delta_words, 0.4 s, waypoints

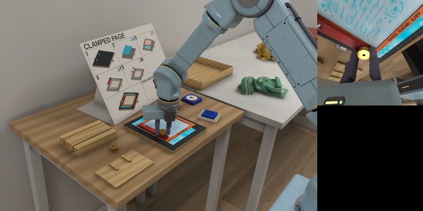R 50 542 866, 0 100 0, 99 0 15, 23. Camera 1383, 2 46 89, 100 -5 0

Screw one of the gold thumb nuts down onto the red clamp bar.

R left 1 near 9 cw 49 close 23
